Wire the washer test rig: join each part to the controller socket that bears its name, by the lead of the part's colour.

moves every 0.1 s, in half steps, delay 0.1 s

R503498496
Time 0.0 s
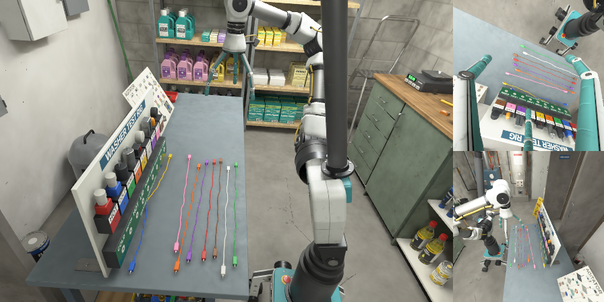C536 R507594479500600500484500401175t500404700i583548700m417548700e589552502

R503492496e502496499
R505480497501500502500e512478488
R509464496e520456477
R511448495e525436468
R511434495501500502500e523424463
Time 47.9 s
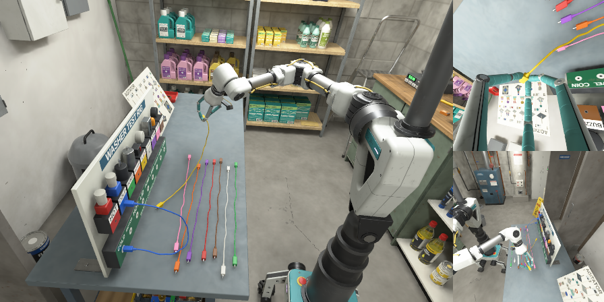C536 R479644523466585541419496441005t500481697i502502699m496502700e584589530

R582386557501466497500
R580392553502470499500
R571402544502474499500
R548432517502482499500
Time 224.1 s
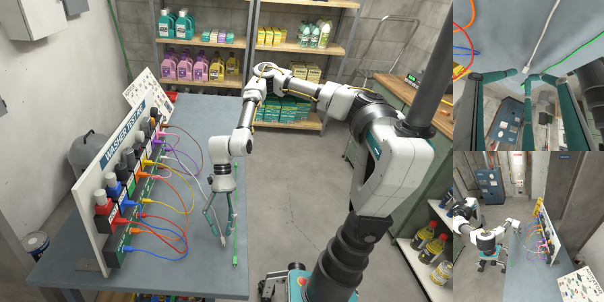C536 R509686389512585449599495515018t500465699i505502700m495501700e542587499

R501532497t500505500e495516494
R501522497t500505500
Rt500505500
Rt500505500
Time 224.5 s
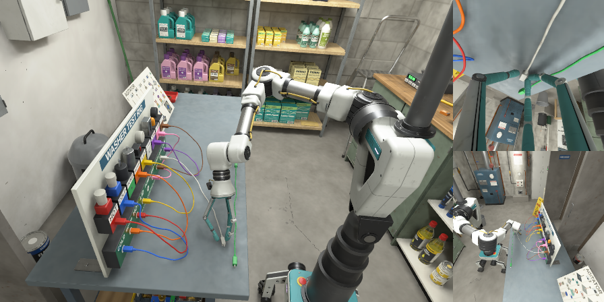C536 R509691389512585449599495515014t500470700i505503701m495501700e541590498

Rt500505500
Rt500505500
Rt500505498i491495496m509497496
Rt500515495i479488489m521489490
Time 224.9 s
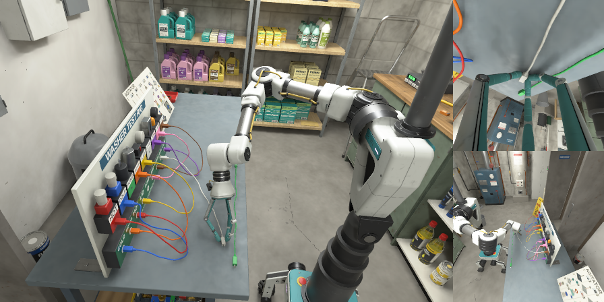C536 R509692389512585450599495515010t500477700i505503700m495501700e541590497

Rt500522491i469482482m531483482
Rt500517495i474486487m526487487
Rt500516495
hold
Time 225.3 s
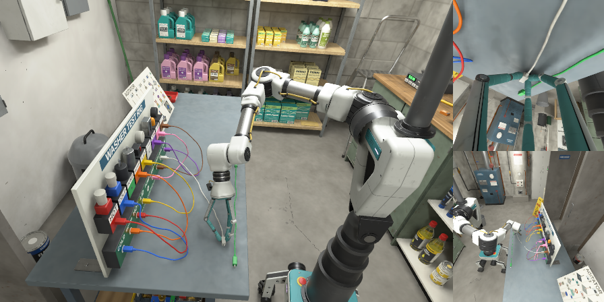C536 R509692389512585450599495515006t500480698i503501699m496501699e541590497

hold
hold
hold
hold
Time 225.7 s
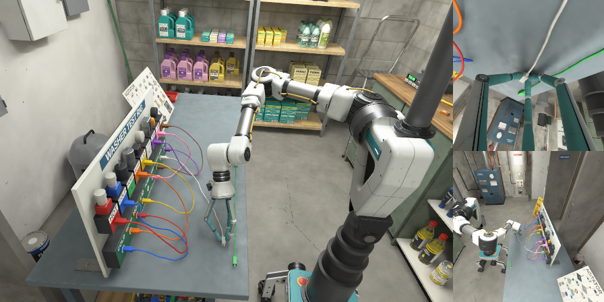C536 R509692389512585450599495515006t500480698i503501700m496501699e541590497

hold
hold
R501482502500502500500
R499464507500506500500t500524491i465481479m535481479
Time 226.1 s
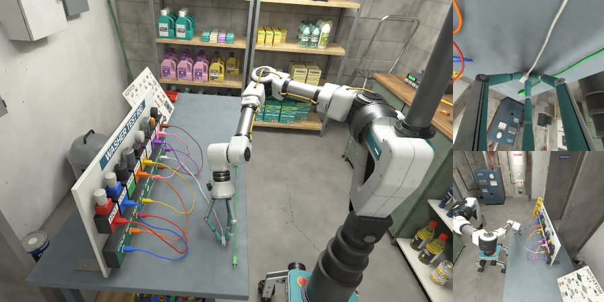C536 R509692389512585450599495515006t500480698i503501700m496501699e541590497

R494442516501518502500t500527490i463479477m538480477
R490426527503532501500i463479476e537450542
R485418538503542501500m538479476e548444551
R482414546502548499500e553444553
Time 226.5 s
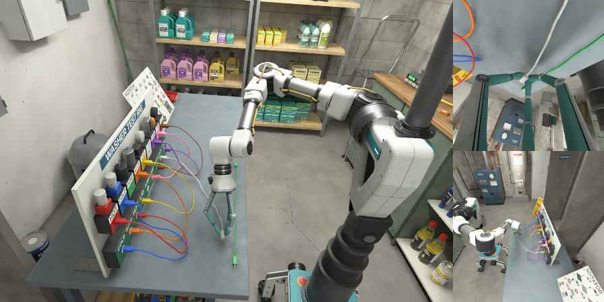C536 R508687391509586449599495510005t500480697i503501699m496501699e544586501

R478416552500550500500e561448555
R474418558500552500500
R471420560501552502500
R469424561503550501500
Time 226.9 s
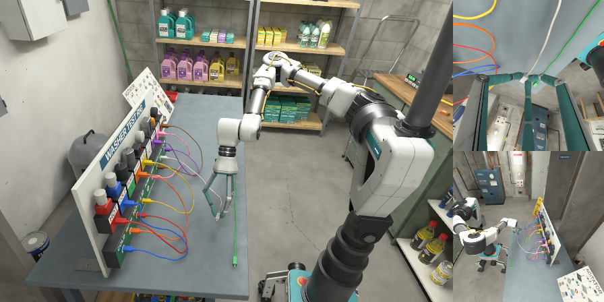C536 R503672400494586449598495481005t500480697i503501699m496501699e553577509

R467428562503550501500
R463432563501550502500
R460434565501552502500
R456438567501552502500
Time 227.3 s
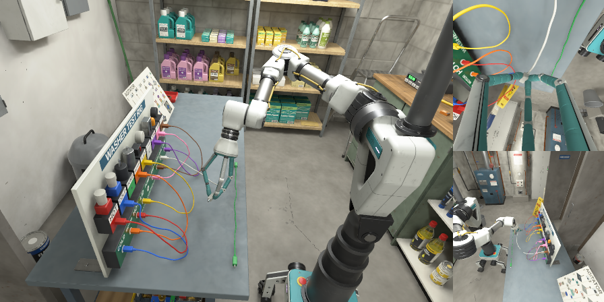C536 R497662409481586453590496457005t500480697i503501699m496501699e562572516

R452442567503552501500e534480517
R449446566503552501500e528482513
R444450564503552501500e519482507
R438454562501552502500e513486505
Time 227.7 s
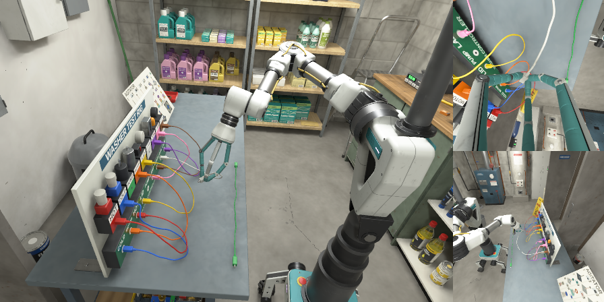C536 R488651422467586462572497431005t500480697i503501699m496501699e568569519

R433460560501552502500e500486496
R427468556502552504500e488490488
R420476551504550503500e475488481
R415482546503552501500
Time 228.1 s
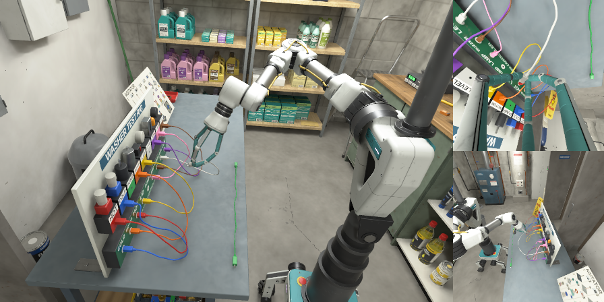C536 R476645432457586473550498413005t500480697i503501699m496501699e568567519

R409488538503552501500
R407492532501552502500
R405498522502550504500
R406504515502546504500e434502443
